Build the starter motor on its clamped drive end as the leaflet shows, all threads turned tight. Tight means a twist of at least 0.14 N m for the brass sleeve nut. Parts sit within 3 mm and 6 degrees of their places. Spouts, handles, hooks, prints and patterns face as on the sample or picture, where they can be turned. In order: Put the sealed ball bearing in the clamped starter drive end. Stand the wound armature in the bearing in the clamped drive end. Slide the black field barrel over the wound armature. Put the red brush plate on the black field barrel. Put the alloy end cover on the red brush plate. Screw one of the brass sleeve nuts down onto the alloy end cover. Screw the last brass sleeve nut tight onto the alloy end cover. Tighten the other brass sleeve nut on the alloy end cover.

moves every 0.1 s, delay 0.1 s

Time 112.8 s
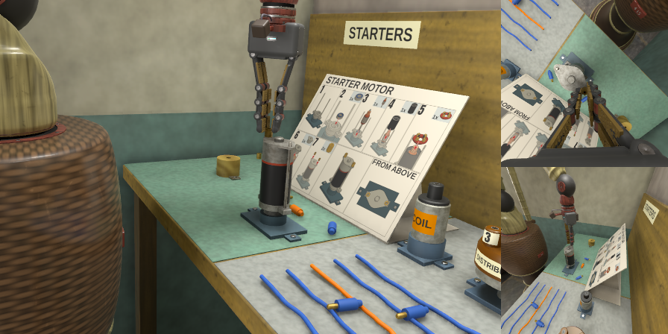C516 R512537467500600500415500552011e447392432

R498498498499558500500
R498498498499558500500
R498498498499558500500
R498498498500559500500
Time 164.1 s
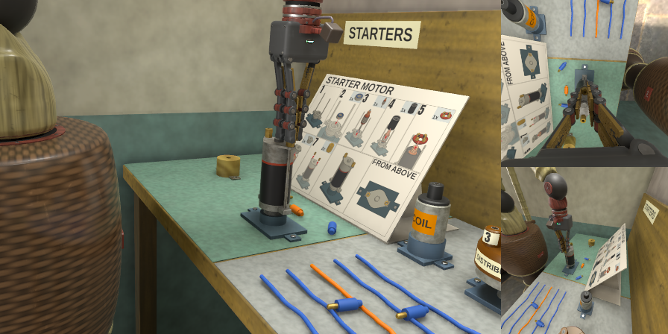C516 R521537450500600500407500463011e450395426

R500499499500556500500
R500499499500556500500
R500499499500556500500
R499499499500556500500
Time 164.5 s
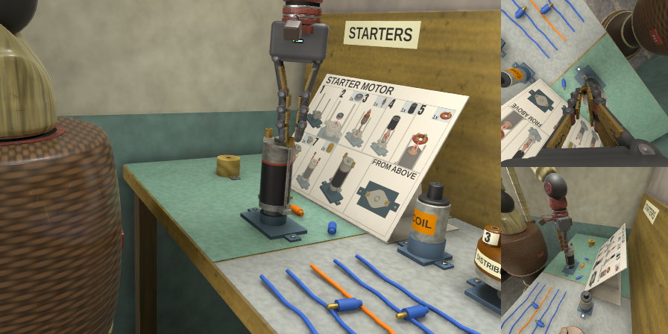C516 R521537450500600501408500539011e450395426

R499499499500556500500
R499499500500556500500
R499499500500556500500
R499499500500556500500
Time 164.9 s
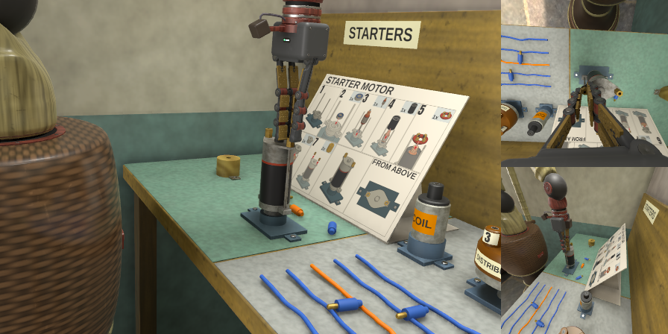C516 R521537450500600500471500596011e449395426

R499499500500556500500
R499499500500556500500
R500499500501557500500
R500499500501556500500
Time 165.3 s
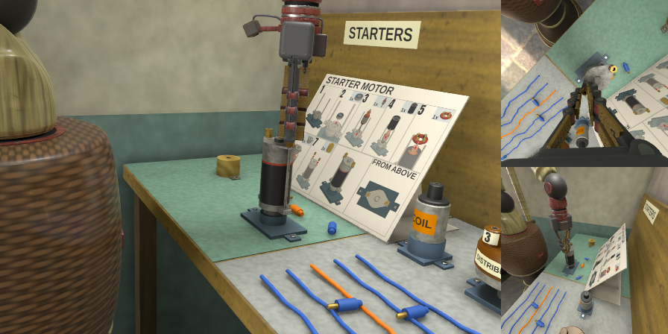C516 R520537450500600501547499588013e449395426

R501499500500546500500
R502498499500534499500
R502498499500519499500
R501498498
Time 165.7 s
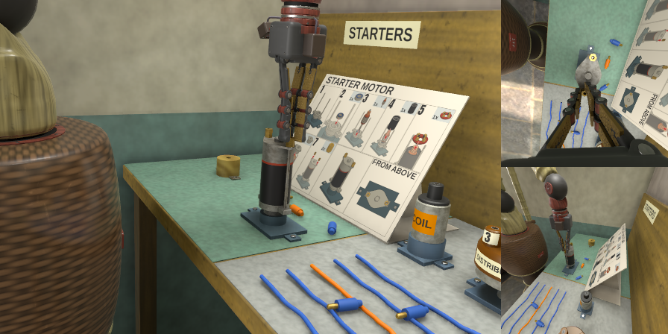C516 R520537451500600500578500563012e449395426

hold
hold
R501498498500500499512
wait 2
R501498498500500500500
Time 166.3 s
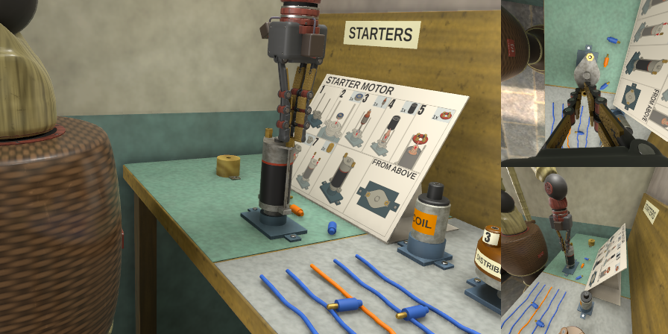C516 R520537451500600500579499562012e449395426

hold
R502498498500498499500
R502498498500491499500
R501497497500483499500
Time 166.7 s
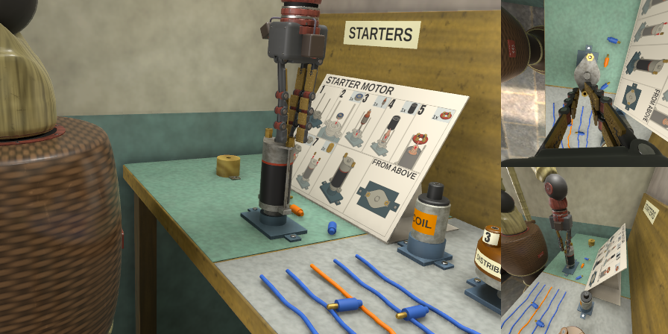C516 R520537451500600500578500563023e450395426

R501497497500472499500
R501498497500464499500
R502498497500459500500
R501498497500460500500
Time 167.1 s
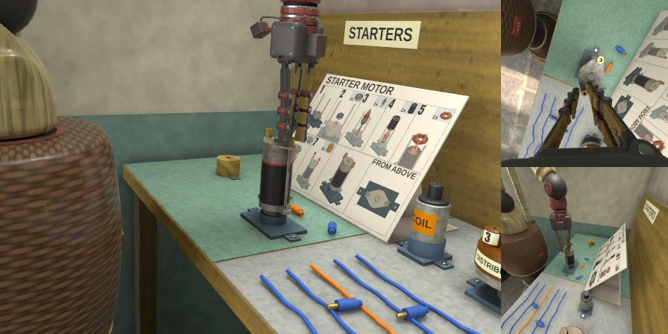C516 R520537451500600501547499588024e449395426

R501498498500466499500
R501499498500475499500
R500499499500486500500
hold
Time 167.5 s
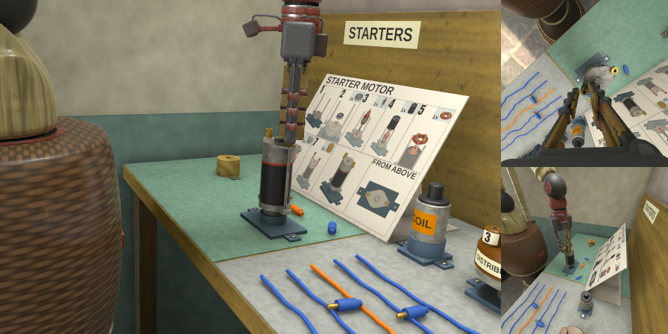C516 R521537450500600501507499600025e450395426

R499498499
hold
R499498499501499499483
R499498499501493500500
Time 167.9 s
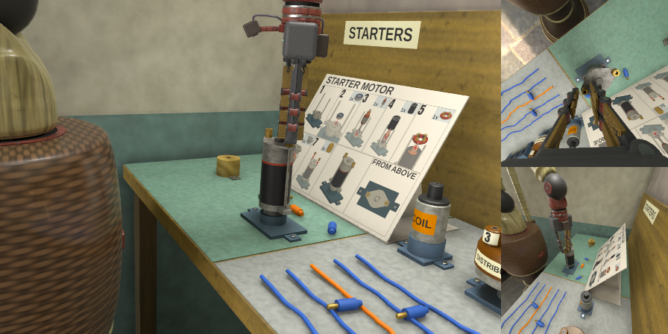C516 R521537450500600501505499600025e449395426

R499498499500488500500
R499498499500491500500
R499499499500496500500
R499499499
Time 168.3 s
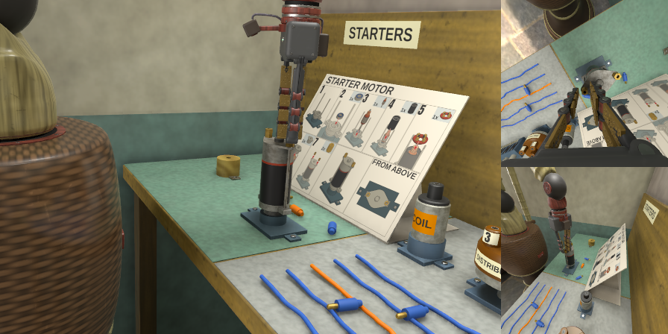C516 R521537450500600501493499600020e449394425

hold
hold
hold
R499498499500504500500
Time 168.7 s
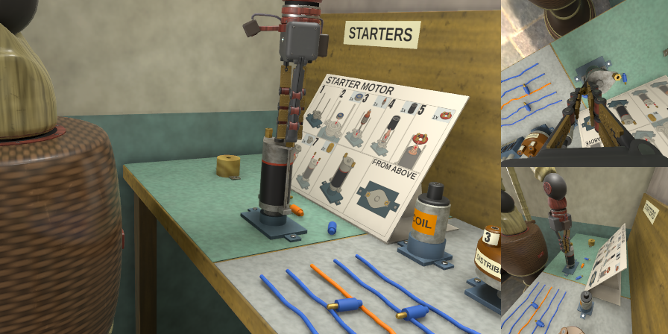C516 R521537450500600501493499600012e449395426

R499498499500509500500
R499498499500511500500
R500498499500511500500
R500498499500508500500
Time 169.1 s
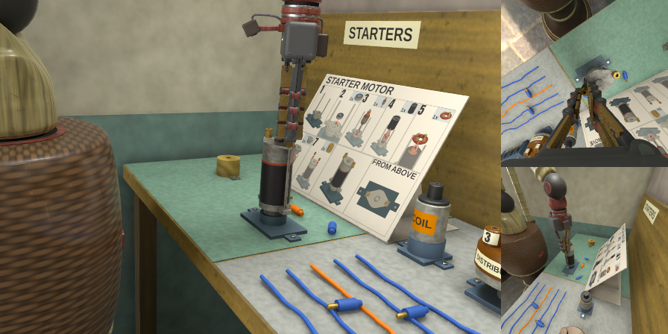C516 R521537450500600501504499600013e449394426

hold
hold
hold
R499498499500500499492
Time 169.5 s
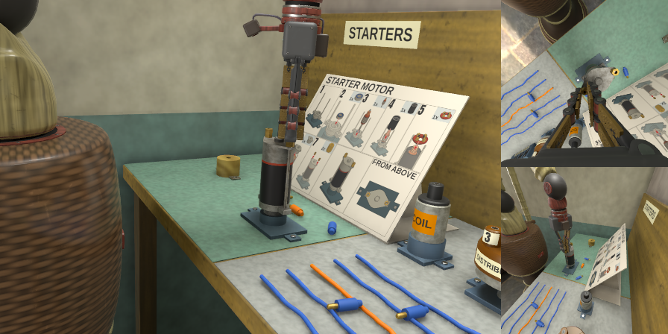C516 R521537450500600501508499600011e449395426

R499498499500502499500
R499498499500509500500
R499498499500519500500
R499498500500531500500
